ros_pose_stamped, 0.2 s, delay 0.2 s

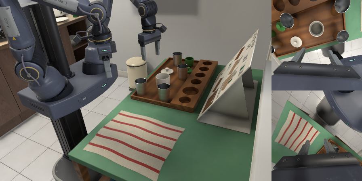R 343 -58 218, 0 0 -100, -73 69 0, 49. L 346 260 164, 0 0 -100, -30 -96 0, 80. Base. Camera 889 -600 571, -53 68 -51, 82 56 -10
right_pose: {position: {x: 0.3429, y: -0.0584, z: 0.2181}, orientation: {x: -0.395, y: 0.918, z: 0.002, w: 0.000}}
right_gripper: {position: 0.0494}
left_pose: {position: {x: 0.3460, y: 0.2601, z: 0.1644}, orientation: {x: -0.989, y: 0.149, z: 0.001, w: 0.002}}
left_gripper: {position: 0.0800}
base: {forward: 0.0000, left: 0.0000, turn_left: 0.000}

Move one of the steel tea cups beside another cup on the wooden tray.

right_pose: {position: {x: 0.3564, y: -0.0895, z: 0.2188}, orientation: {x: -0.522, y: 0.853, z: 0.003, w: -0.001}}
left_pose: {position: {x: 0.3538, y: 0.1681, z: 0.1256}, orientation: {x: -0.973, y: 0.229, z: 0.001, w: -0.001}}
base: {forward: 0.0002, left: -0.0001, turn_left: 0.000}
